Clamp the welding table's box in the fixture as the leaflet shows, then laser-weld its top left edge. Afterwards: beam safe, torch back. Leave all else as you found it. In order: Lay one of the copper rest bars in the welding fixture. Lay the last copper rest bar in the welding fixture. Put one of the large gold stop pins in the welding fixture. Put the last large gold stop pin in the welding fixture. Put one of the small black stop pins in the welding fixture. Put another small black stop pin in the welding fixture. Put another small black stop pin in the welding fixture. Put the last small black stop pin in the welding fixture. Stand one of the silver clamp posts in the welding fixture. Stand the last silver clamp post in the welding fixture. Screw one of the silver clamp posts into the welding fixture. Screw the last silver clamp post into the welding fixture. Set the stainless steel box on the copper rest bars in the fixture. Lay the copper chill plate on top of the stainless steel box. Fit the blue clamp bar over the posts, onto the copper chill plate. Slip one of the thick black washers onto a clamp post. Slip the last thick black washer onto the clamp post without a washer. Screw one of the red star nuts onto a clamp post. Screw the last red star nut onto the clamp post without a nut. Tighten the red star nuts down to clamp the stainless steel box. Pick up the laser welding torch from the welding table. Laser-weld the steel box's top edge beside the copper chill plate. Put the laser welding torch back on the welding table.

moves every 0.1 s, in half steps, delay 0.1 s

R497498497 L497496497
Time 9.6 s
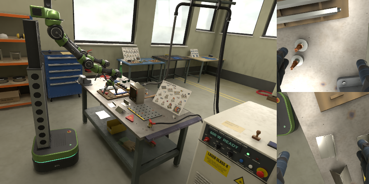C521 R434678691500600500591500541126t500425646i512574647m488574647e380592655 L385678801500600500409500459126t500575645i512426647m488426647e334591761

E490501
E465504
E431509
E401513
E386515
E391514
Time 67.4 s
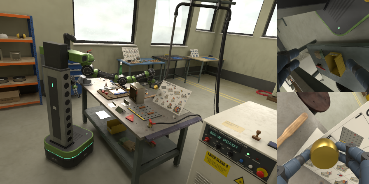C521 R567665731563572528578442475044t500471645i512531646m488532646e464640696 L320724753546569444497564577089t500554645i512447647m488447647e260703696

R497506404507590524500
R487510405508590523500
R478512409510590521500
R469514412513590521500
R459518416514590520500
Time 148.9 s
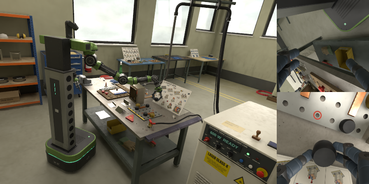C521 R566683678496600501413496550035t500475644i512526646m488527647e467632676 L331694739547569445496564576089t500554645i512447647m488447647e271673682

R497554361497518494500
R493560390497514494500
R494566431
R495556469
R496534490
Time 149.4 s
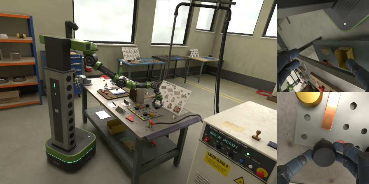C521 R566697657499600500418499557035t500475644i512526646m488527647e465635667 L331694739547569445496564577089t500554645i512447647m488447647e271673682

hold
hold
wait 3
Rt500531487m500471489
R496492501
hold
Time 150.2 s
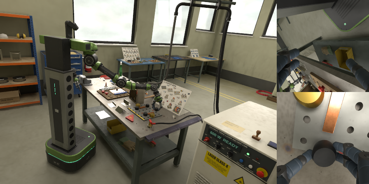C521 R566699657500600500418500558035t500475644i512526646m488527647e465636667 L331694739547569445496564576089t500554645i512447647m488447647e271673682

hold
hold
hold
R497506497500502500500
R497514497
R497520497
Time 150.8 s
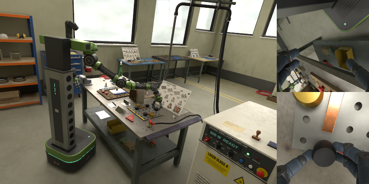C521 R566699657500600500418500558035t500475644i512526646m488527647e465635667 L331694739547569445496564576089t500554645i512447647m488447647e271673682

R497518497
R497518497
R496516499
hold
R497502500
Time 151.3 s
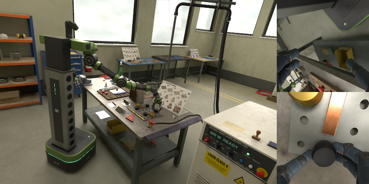C521 R566704657499600500419500558035t500475644i512526646m488527647e466634667 L331694739547569445496564576089t500554645i512447647m488447647e271673682

hold
hold
hold
R497496500t500524491i500479493m500478492
Rt500508498i500493498m500492498
Rt500499500i500501500m500501500
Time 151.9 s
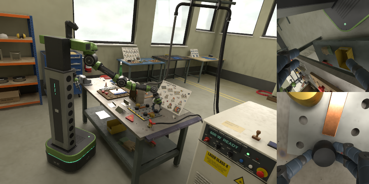C521 R566705657500600500419500558035t500474645i512527646m488527647e466634667 L331694739547569445496564576089t500554645i512447647m488447647e271673682

Rt500498500i500502500m500502500
Rt500498500i500503500m500503500
Rt500497500i500504500m500504500
R497498497t500490500i500509500m500509500
Rm500507500
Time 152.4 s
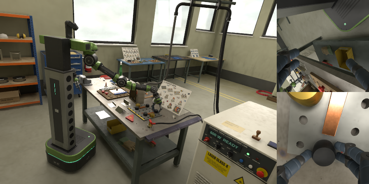C521 R566705657500600500419500558047t500468645i512532647m488533647e466634667 L331694739547569445496564576089t500554645i512447647m488447647e271673682

Ri500505500
hold
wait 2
R497492500
R497468500
R492438500
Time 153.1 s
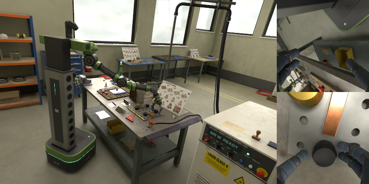C521 R566704657500600500419500558058t500462645i512537647m488537647e466634667 L331694739547569445496564576089t500554645i512447647m488447647e271673682

R467416501500500500500
R434412500499500501500
R408420503
R397432505500500500500
R421456507
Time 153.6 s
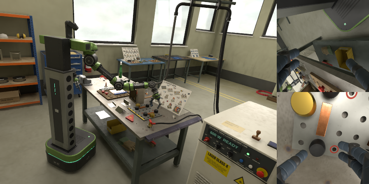C521 R556689657500600499419500558059t500462645i512537647m488537647e454649668 L331694739547569445496564576089t500554645i512447647m488447647e271673682

R453476503
R483492500501500501500
R496498499
hold
hold
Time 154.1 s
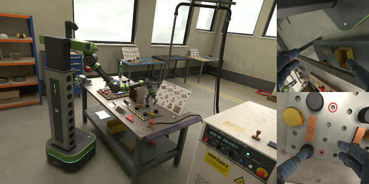C521 R548685658500600500419500558059t500462645i512537647m488537647e451653668 L331694739547569445496564576089t500554645i512447647m488447647e271673682

R497494500 L497496500
R497482500e501484499 L497484500e500486500
R499466499e500466500 L497468500e500468500
R499446499e503450500 L497448500e500452500
R497434497e503442500 L497436500e501448504
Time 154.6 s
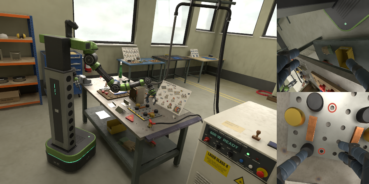C521 R548680658500600500419500558059t500462645i512537647m488537647e451649668 L331690739547569445496564576089t500554645i512447647m488447647e271669683

R496434499e503442500 L499436499e501446504
R497436500e503442500 L499440499e500446503
R497442500e503444500 L499444499e499446501
R499446499e500446500 L497448500e499446499
R499458499e497450500 L497460500e497446494
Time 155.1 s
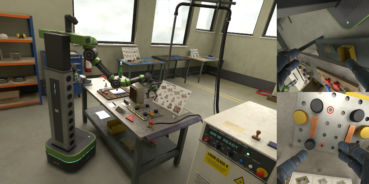C521 R548668658500600500419500558059t500462645i512537647m488537647e451637668 L331677739547569445496564576089t500554645i512447647m488447647e271658683

hold
hold
L497498497
hold
hold
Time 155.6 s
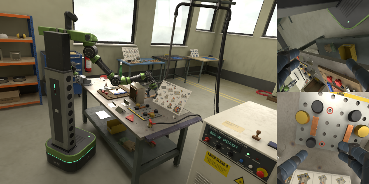C521 R548665658500600500419500558059t500462645i512537647m488537647e451633668 L331674739547569445496564576089t500554645i512447647m488447647e271653682

L497498500
R496496499t500501501i500499500m500499500
R491486525507510496500t500509501i500491500m500491500
R482470568517524489500t500512500i500488500m500488500
R471454608530538482500t500512500i500488500m500488500
R464444632537548478500t500505499i500497499m500496499
R458440641541554477500t500515495i500488497m500488497
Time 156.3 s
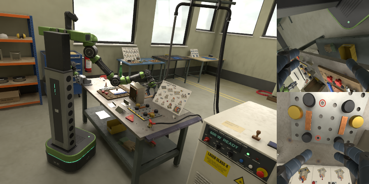C521 R546660669508599510428498569035t500473646i512526647m488526647e447636672 L331674739547569445496564576089t500554645i512447647m488447647e271653682

R455442644544556477500t500504499i500497499m500497499
R451444645546556478500t500513496i500489497m500489497
R449448646550556480500t500496502i500503501m500502501
R445452648551556481500t500506499i500495499m500494499
R441456646554558481500t500493503i500504502m500504502
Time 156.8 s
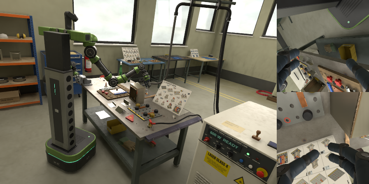C521 R537649700533588533459482589019t500483643i512519645m488518645e439641682 L331674739547569445496564576089t500554645i512447647m488447647e271653682

R437462647557558484500
R434468647560560487500
R431478647560560490500
R427488646561560494500
R421498643561560497500
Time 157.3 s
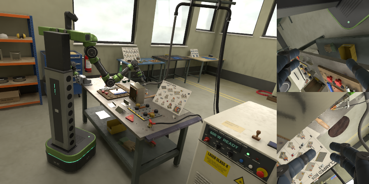C521 R525642732559567545494448585027t500478645i512521646m488521646e427646691 L331674739547569445496564576089t500554645i512447647m488447647e271653682

R414510641562560501500
R407520634559562507500
R402534628558562511500
R395542618553562515500
R389552610549562519500
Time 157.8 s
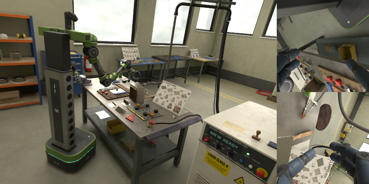C521 R507645761578550538528418551027t500477645i512521646m488521646e415649698 L331674739547569445496564576089t500554645i512447647m488447647e271653682

R382558600543560522500
R378564590539560526500
R374568580535558527500
R370568570531558529500
R365568561525556529500
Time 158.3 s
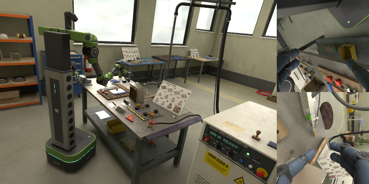C521 R482658781582555518555417507027t500477645i512521646m488521646e406649705 L331674739547569445496564576089t500554645i512447647m488447647e271653682

R361566551521556530500
R356566544516556531500
R355562537514556531500
R352558531511556531500
R351552527508556531500
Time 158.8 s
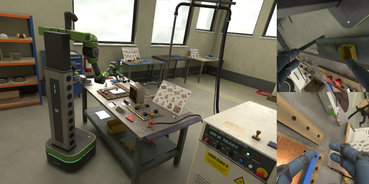C521 R452673791571570494566431471027t500477645i512521646m488521646e399647712 L330674739547569445496564576089t500554645i512447647m488447647e271653682

R348548521505556531500
R347542517501556530500
R348536513498556530500
R350532509497554528500
R375530504497546525500
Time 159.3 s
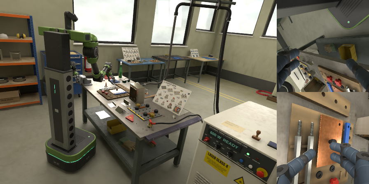C521 R420683795547583471562445444027t500477645i512521646m488521646e392644718 L330674739547569445496564576089t500554645i512447647m488447647e271653682

R411534494497536520500
R452530491497522511500
R480520491
hold
hold
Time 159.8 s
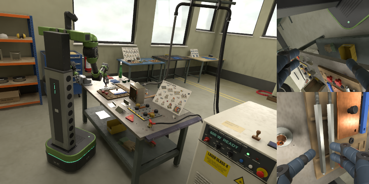C521 R405689795532586461554449433027t500477645i512521646m488521646e390644719 L330674739547569445496564576089t500554645i512447647m488447647e271653682

R500498497
hold
R503504494
R509532483501502501500
R516558471501504501500
R520572464
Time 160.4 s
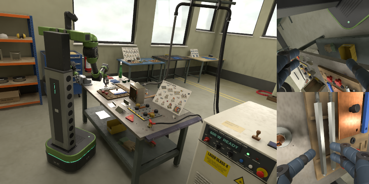C521 R406693793531587461554450432027t500477645i512521646m488521646e390645717 L330674739547569445496564576089t500554645i512447647m488447647e271653682

R522564468
R515542478
hold
hold
hold
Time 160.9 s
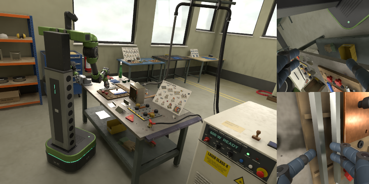C521 R409701789530587461553450432026t500478645i512521646m488521646e391648713 L330674739547569445496564576089t500554645i512447647m488447647e271653682

Rt500504500i500496500m500495500
hold
Rt500504500i500496500m500495500
Rt500499500i500496500m500495500
Ri500496500m500495500
Rt500499500i500496500m500495500
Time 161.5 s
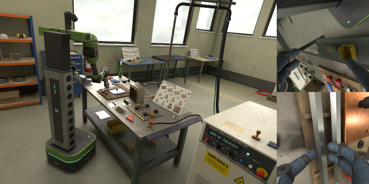C521 R409702788530587461553450432018t500481645i512516646m488515647e391648713 L330674739547569445496564576089t500554645i512447647m488447647e271653682

Ri500496500m500495500
Ri500496500m500499500
Ri500496500
Ri500498500m500501499
Rt500513495i500491496m500488495
Rt500524489i500482492m500479491
Rt500531483i500476487m500474487
Rt500529484
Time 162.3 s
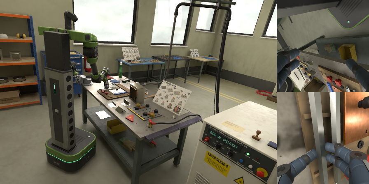C521 R409702788530587460553450432011t500483644i512511646m488511646e391648713 L330674739547569445496564576089t500554645i512447647m488447647e271653682

R500490500
R500460500m500474487
R507424499503500500500
R528388492508496500500
R555370483516494499500
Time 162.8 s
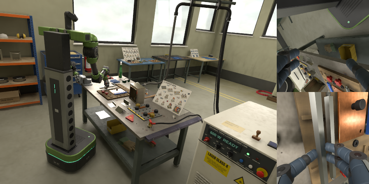C521 R410692788530587462554451431010t500483644i512511646m488510646e391648712 L330674740547569445496564576089t500554645i512447647m488447647e271653682

R587372472523490498500
R608382465527490496500
R621396458531488492500
R627404453533488488500
R627410447534488484500
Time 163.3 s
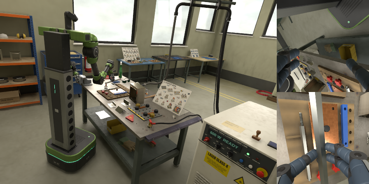C521 R432669782536592483558464427010t500483644i512511646m488511646e398650706 L331674739547569445496564576089t500554645i512447647m488447647e271653682

R625412443533490479500
R624414438533490477500
R624416436532492472500
R621416433532494469500
R620418431529496467500
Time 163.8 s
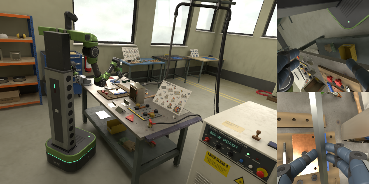C521 R459651770551586508558473423010t500483644i512511646m488511646e404653696 L331674739547569445496564576089t500554645i512447647m488447647e271653682

R619418427527498465500
R617418426525500462500t500528486i500476487
R617420423523504461500
R619422421522506462500
R620428420519506462500
